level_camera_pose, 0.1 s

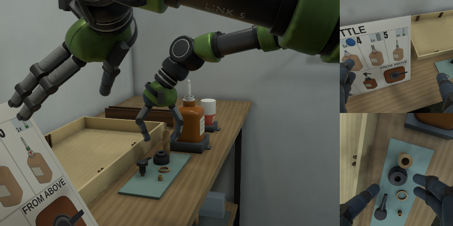R -35 323 962, -3 100 2, 100 3 3, 53, tips 0 -36 145, 12 35 147, -12 35 147. L -150 112 528, -54 75 38, 60 3 80, 126, tips 0 75 145, 12 -74 147, -12 -74 147. Base. Camera 1188, -1 26 97, 100 3 0
R491581490497600502600503503053t500500500i500500500m500500500 L462528382446575538560503580126t500500500i500500500m500500500 B500500500

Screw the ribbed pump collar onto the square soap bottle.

R491585490500600500600500502054 L463528382446575538560503580126
